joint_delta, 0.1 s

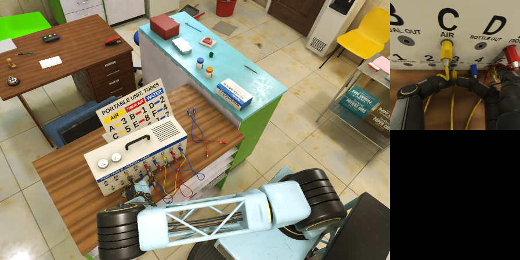R joints -58 86 -26 103 47 -25 116, 673 201 45, 65 -27 -71, -27 -96 12, 6, tips 0 -18 159, 30 98 175, 0 11 162, -30 98 175. Torso joints 902. Base. Camera 147 449 1303, 36 -47 -80, -70 -71 9

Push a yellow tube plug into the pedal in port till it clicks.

R513498504496478496505494t500517489i500496501m500474481r500496501 T501 B500500500
